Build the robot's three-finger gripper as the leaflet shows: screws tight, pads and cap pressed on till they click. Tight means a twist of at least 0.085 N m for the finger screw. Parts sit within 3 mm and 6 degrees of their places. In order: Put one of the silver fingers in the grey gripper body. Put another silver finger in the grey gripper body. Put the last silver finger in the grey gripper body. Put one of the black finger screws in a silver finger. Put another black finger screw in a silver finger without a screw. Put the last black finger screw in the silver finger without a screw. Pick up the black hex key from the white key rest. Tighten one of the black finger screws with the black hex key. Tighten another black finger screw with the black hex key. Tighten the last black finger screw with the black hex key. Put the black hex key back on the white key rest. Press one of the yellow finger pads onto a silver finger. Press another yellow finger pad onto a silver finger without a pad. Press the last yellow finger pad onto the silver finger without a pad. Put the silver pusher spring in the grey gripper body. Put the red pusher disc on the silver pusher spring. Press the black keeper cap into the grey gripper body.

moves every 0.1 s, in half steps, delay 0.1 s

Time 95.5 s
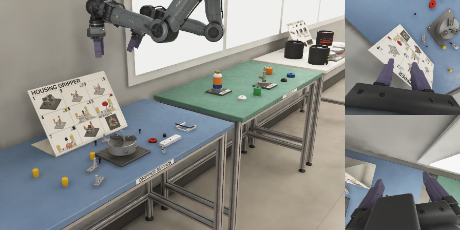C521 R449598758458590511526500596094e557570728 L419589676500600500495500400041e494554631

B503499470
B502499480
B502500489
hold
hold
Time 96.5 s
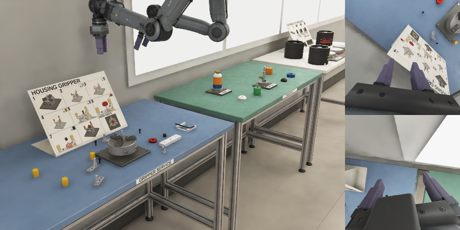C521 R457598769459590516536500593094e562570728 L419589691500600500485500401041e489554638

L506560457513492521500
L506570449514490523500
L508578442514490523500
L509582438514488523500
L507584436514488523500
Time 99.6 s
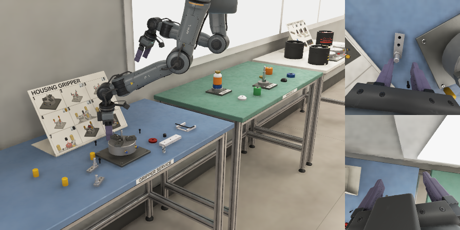C521 R457615768459590516536500593094e562586728 L430676637500600500518500402041e511584621

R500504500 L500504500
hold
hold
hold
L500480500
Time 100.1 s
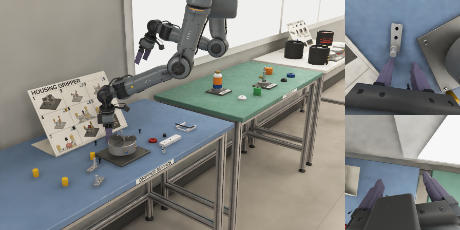C521 R457617769459590516536500593094e561590728 L430679637500600500518500402041e512588621

L502456501
L516440508500498500500
L534440521500496500500
L554472536500492500500
L564514542500490498500
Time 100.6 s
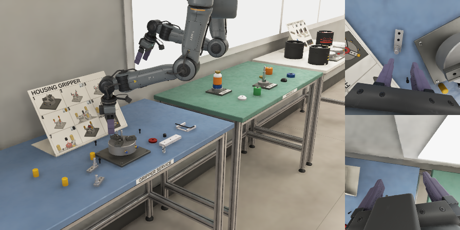C521 R457617768459590516536500593094e561590728 L434667639500600500519500402041e519590618

L547546532
L520558516500498500500
L505550503
L502534500
L500516500
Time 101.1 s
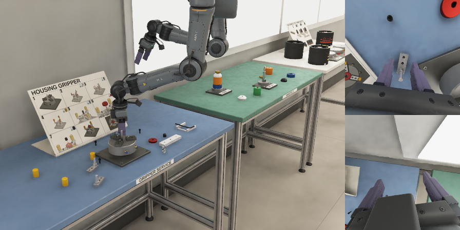C521 R457617769459590516536500593094e561590728 L444677646500600500524500403041e524590621

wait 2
L500500500
hold
L498502500
L498504500500500500460
hold
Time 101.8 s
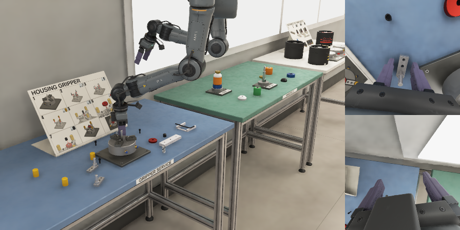C521 R457617769459590516536500593094e562590728 L444679646500600500524500403041e523590622

hold
hold
hold
hold
L500496498
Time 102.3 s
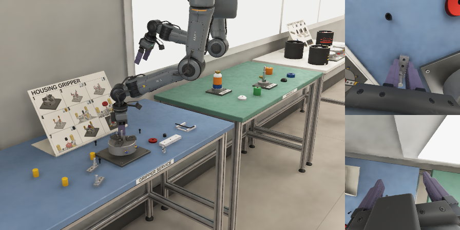C521 R457617768459590516536500593094e562590728 L444679646500600500524500403019e523590622

L500480490500508500500
L499458478500520500500
L496442460500538500500
L497436445500554500500
L496434435500562500500
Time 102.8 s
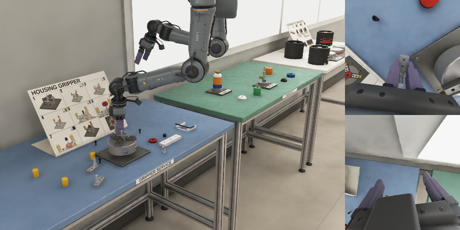C521 R457617769459590516536500593094e561590728 L443669639499600500502500400019e526591617

L496436433501564498500
L494438427500564498500
L494446427500562500500
L495474429500550500500
L495502439500534500500
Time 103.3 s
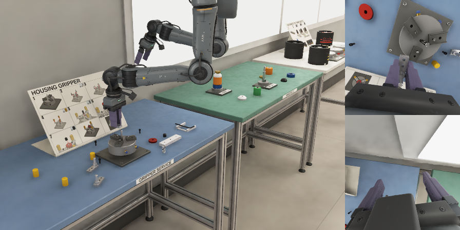C521 R457617768459590516536500593094e561590728 L442653620500600501446500416019e531591611

L497520464500518500500
L499526486
L500516498
hold
L500500500
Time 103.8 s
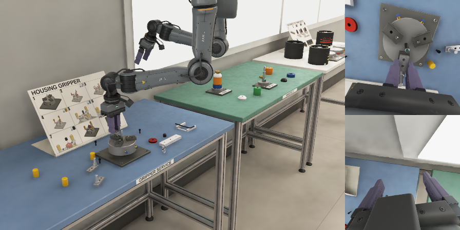C521 R457617769459590516536500593094e562590728 L441657613500600501436500423019e531591610

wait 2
L498500500
L498502500498500499500
L498506500
L498510500500500500500
L500512500
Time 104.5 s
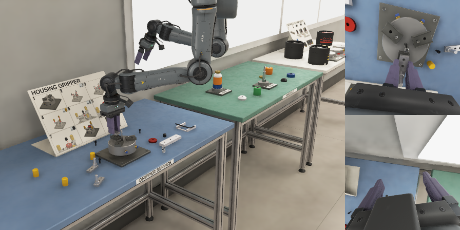C521 R457617768459590516536500593094e562590728 L441658613501600499437500423019e530591609

L500510500
L500510500
L500512500
L500510500
hold
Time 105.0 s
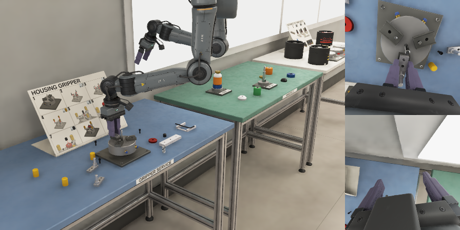C521 R457617768459590516536500593094e562590728 L441661613500600500437500423019e529591609

hold
L500502500
L500500500500500500515
L500500500500500500511
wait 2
L500496500
L500478498
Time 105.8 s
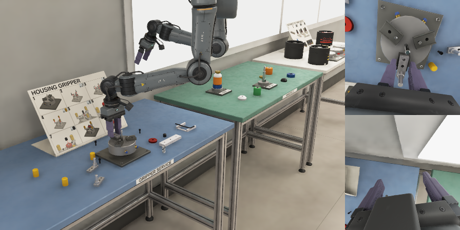C521 R457617768459590516536500593094e561590728 L441661613500600500437500423030e529591609

L499456496500498500500
L495444489500484500500
L490446478500468500510
L485468463500452500500
L480494453500442500500
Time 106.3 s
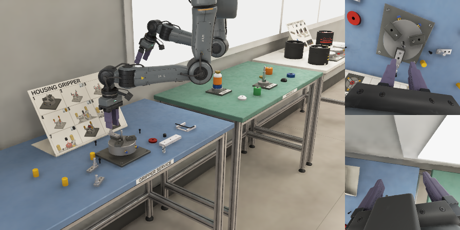C521 R457617769459590516536500593094e561590728 L440650610500600500447500415030e530591611

L479512449500438498500
L479518449500438498500
L479522449498438500500
L480524451498438500500
L480526453500438500500
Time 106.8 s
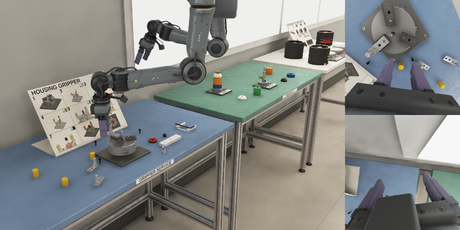C521 R457617768459590516536500593094e562590728 L433653596501600500508500400040e523590609

L478524452500438502500
L480526453498438500500
L482526453498438500500
L480528453498438500500
L481532457500438500500
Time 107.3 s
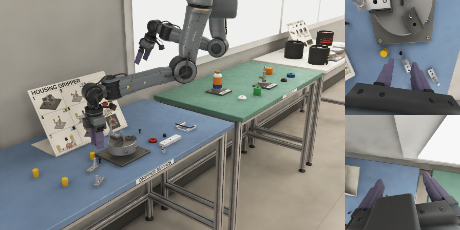C521 R457617769459590516536500593094e562590728 L428660584500600500558500419040e513589608

L484538461500438500500
L486542466498442500500
L489552472498460500500
L490558478500480500500
L495548487
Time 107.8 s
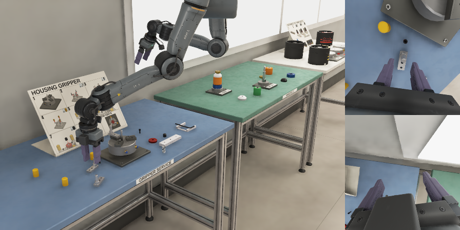C521 R457617769459590516536500593094e562590728 L424672574501600500591500460040e500585608

L497532495
L500518500
hold
L500498500
hold
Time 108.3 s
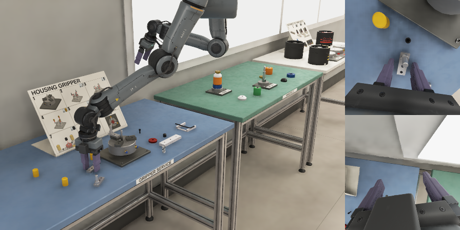C521 R457617769459590516536500593094e562590728 L423680572501600501593500462040e494582605

hold
L500500500499498502500
L500500500499498502460
hold
hold
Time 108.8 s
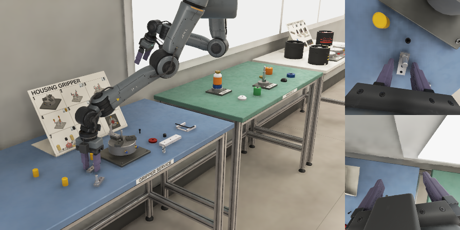C521 R457617769459590516536500593094e561590728 L423679572499600500593500463040e495582606

hold
hold
hold
L500496500
L505480503500502500500
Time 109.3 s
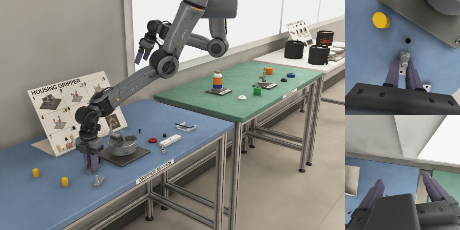C521 R457617768459590516536500593094e561590728 L423679572499600500593500463019e495583606

L511462510500506500500
L522448523500516500500
L531442536500528500500
L542442545500532498500
L547442548500534498500
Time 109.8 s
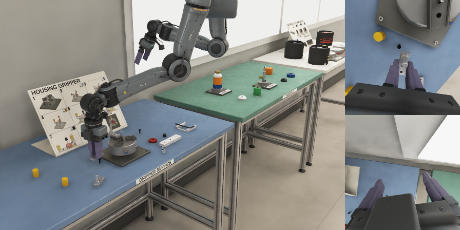C521 R457617769459590516536500593094e561590728 L429667578499600499586501449019e507587610

L545442551502536500500
L547444550502534500500
L547446550500534498500
L550450552500536498500
L553460555502536500500
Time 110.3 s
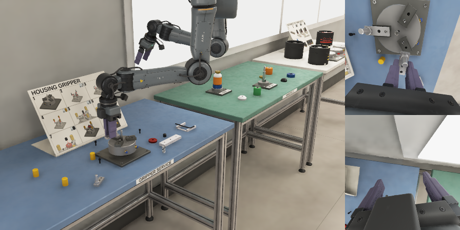C521 R457617769459590516536500593094e561590728 L442651592499600499565500424019e528591609

L556474560502534500500
L559494564500534500500
L556512560500532500500
L542534543500522500500
L525548527502512500500
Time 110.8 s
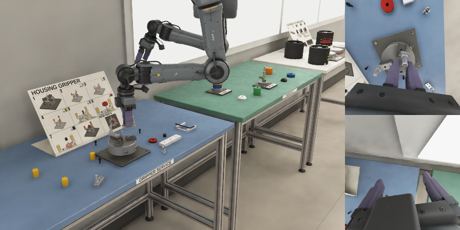C521 R457618768459590516536500593094e561590728 L458649608499600500539500408019e546590608

L511544512
L503530505500502500500
L500516500
hold
hold
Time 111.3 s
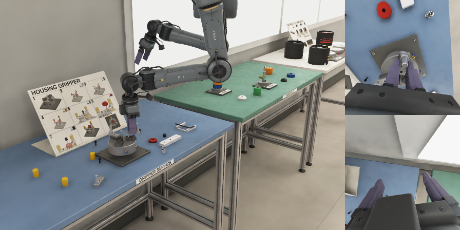C521 R457617768459590516536500593094e561590728 L460657610499600500535500406019e549589611

L498498500
hold
hold
L500500498
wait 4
L498500499500500498500
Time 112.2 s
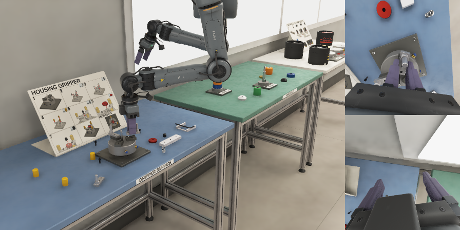C521 R457617768459590516536500593094e561590728 L460657610499600500535500406019e549589611

L498504499
L498508500
L500510500
L502512500
L502512500
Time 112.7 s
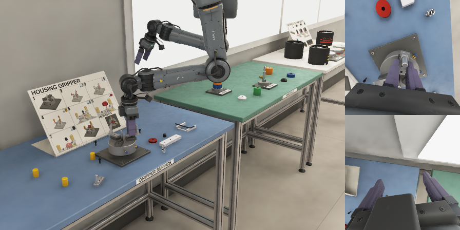C521 R457617769459590516536500593094e562590728 L459659610500600500535500406019e548589611

L500510500
L498510500
L500508500
hold
hold
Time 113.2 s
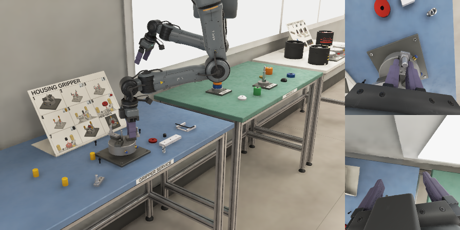C521 R457617769459590516536500593094e562590728 L459661610500600500535500406019e548589613

L500500500
L500500500500500500515
L498500500500500500511
hold
hold
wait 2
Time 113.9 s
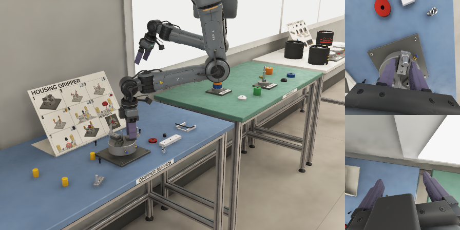C521 R457617768459590516536500593094e561590728 L459661610500600500535500406032e547589613

L500496500
L500476498
L498454492500498500500
L491444473500488500500
L482446453500480500510
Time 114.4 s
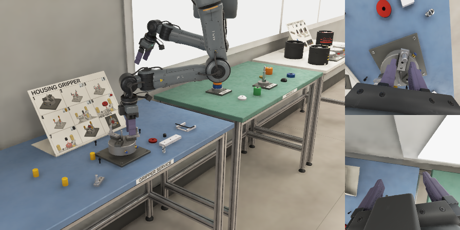C521 R457617769459590516536500593094e561590728 L459656609500600500536500407030e548589611

R500500500 L474470436500472500500
L469500425500464500500
L468516421500462500500
L468522421500462500500
L468526421500462500500
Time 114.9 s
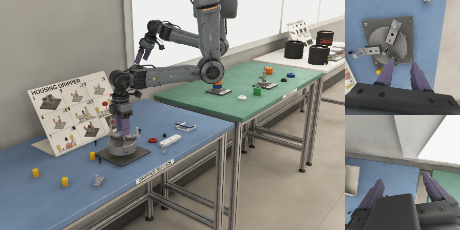C521 R457617769459590516536500593094e562590728 L453650594500600500558500418040e539591611

L468528421500462498500
L468528421498462499500
L470526421498464500500
L471528423498464500500
L471530425498462500500
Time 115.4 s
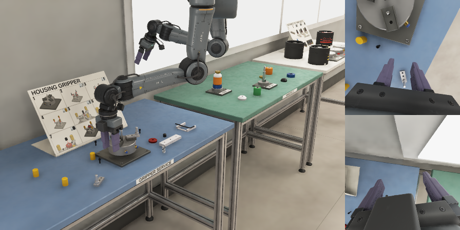C521 R457617769459590516536500593094e562590728 L443658570500600501585500447040e522590609

L472538429498462500500
L474548434500464500500
L479558449500476500500
L488562466498488500500
L496552483498494500500
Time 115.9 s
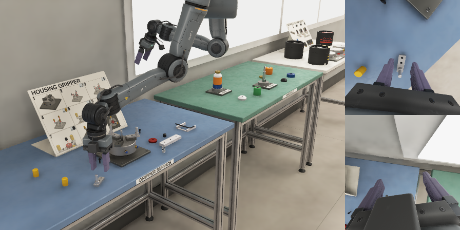C521 R457617769459590516536500593094e562590728 L436669553501600501597500476040e502585602

L499536494
L498518499
hold
L500500500
hold
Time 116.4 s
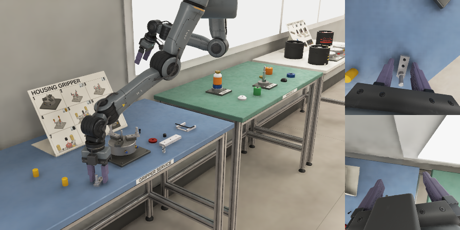C521 R457617769459590516536500593094e562590728 L435679550501600500598500479040e497582598

hold
hold
hold
L502500500
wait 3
L500500502500500502500
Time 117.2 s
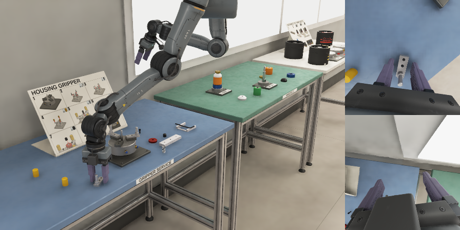C521 R457617769459590516536500593094e562590728 L435679550500600500598500479040e497583598

L500502502500502502460
hold
L500500500
hold
hold
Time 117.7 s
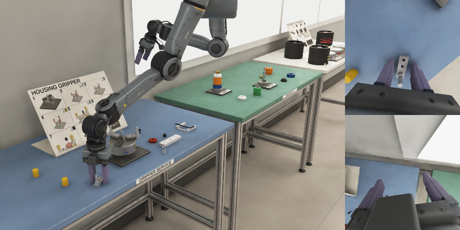C521 R457617769459590516536500593094e562590728 L435679550500600500598500478032e498583599

hold
hold
hold
L500498502
L503484512
L506466525
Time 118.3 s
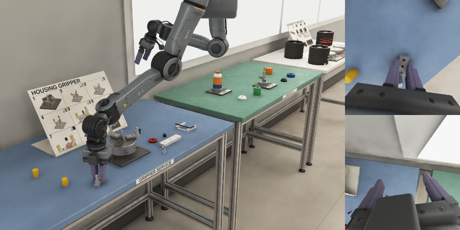C521 R457617768459590516536500593094e562590728 L435679550500600500598500478019e498583599

L513456546500498500500
L518452564
L519452576500498500500
L520450582500496498500
L521450584
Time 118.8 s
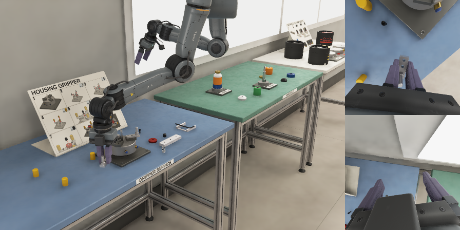C521 R457617769459590516536500593094e562590728 L439666566499600500598501480019e511588610

L521450585500498500500
L523452585502498500500
L522458583502498500500
L520480573
L517506560501498498500
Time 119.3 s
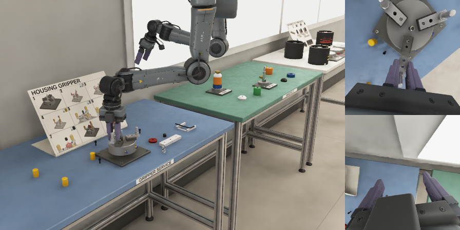C521 R457618768459590516536500593094e561590728 L445653589499600500598501482019e527591611

L509520535
L501522514500500500500
L501514504
hold
L500500498
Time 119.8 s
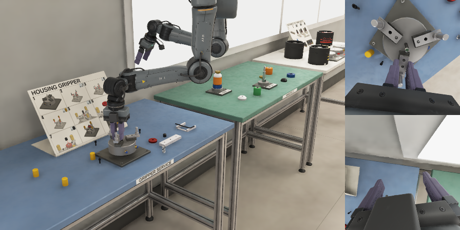C521 R457617769459590516536500593094e562590728 L447657595500600500599500483019e530591614

hold
hold
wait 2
L500502502500498500500
L500504502
L500508500
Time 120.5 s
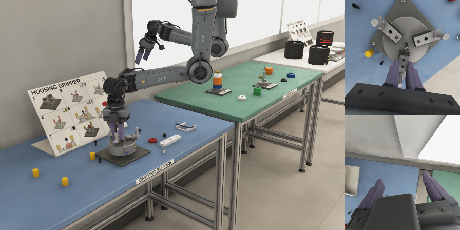C521 R457617769459590516536500593094e562590728 L447658595500600500599500483019e530591614

L500510500
L500510500
L500510500
L500512500
L500510500
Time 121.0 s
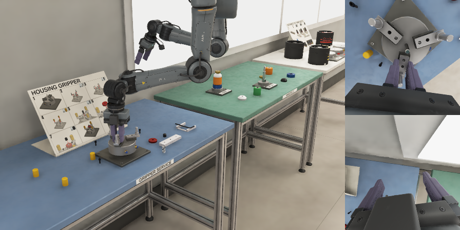C521 R457617769459590516536500593094e562590728 L447660595500600500599500484019e529591617

L500506500
hold
hold
L500502500
L500500500500500500514
L500500500500500500511
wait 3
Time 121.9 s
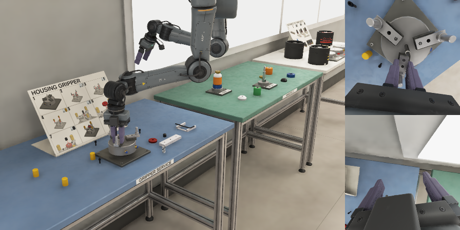C521 R457618768459590516536500593094e562590728 L447661596500600500599500484019e529591618

hold
L500496500
L500480500
L500460498
L490442494500502500500
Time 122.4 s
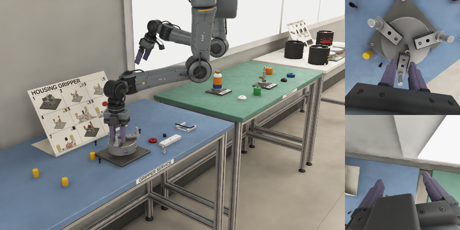C521 R457617769459590516536500593094e562590728 L447659596500600500599500484030e529591616

L478434487500506500500
L455458474500516500500
L433494463500524500500
L436534466502526500500
L450566473500526500500
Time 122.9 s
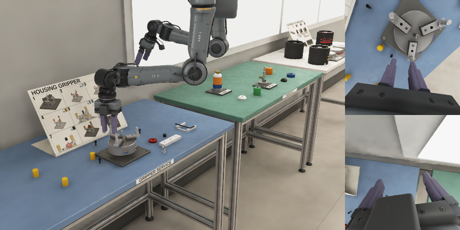C521 R457618768459590516536500593094e562590728 L438649590499600500596500473030e522590606

L467586483500526500500
L477588489500524500500
L486580493498518500500
L493566496499512502500
L498548499
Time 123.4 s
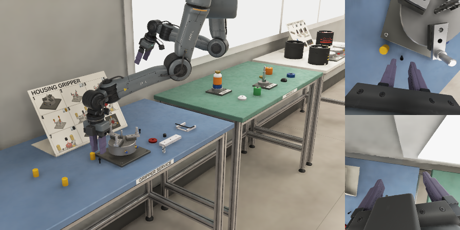C521 R457617769459590516536500593094e562590728 L429667585501600501589500454030e507587614

L500530500
L500514500
L500504500
hold
hold
L500502500500500498500
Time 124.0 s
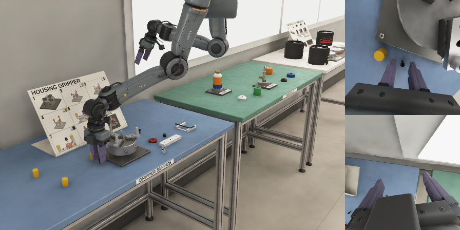C521 R457617769459590516536500593094e562590728 L428677585499600500587501450030e505586615

L498502500500500498470
hold
hold
hold
hold
